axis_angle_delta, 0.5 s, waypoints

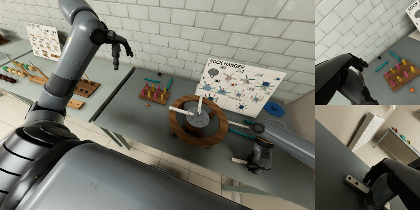R 358 -401 822, -3 0 -100, -99 -10 3, 25, tips 17 26 124, 25 68 125, 6 68 125, -13 40 66. L 500 338 1158, 1 0 -100, -100 1 -1, 96, tips 17 13 122, 29 -106 123, 6 -107 125, -13 -40 67. Base. Camera 119 25 1444, 55 20 -81, 35 -94 0

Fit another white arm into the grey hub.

right position: 0.0 0.1 -0.7; rotation: -0.31 -0.84 0.45 0.1; gripper: 0.0; thumb: 0.0 1.0 0.0; index: 0.0 -0.9 0.0; middle: 0.0 -0.9 0.0; ring: 0.0 0.0 0.0
left position: 0.0 0.0 0.0; thumb: 0.0 0.0 0.0; index: 0.0 0.0 0.0; middle: 0.0 0.0 0.0; ring: 0.0 0.0 0.0
base: 0.0 0.0 0.0
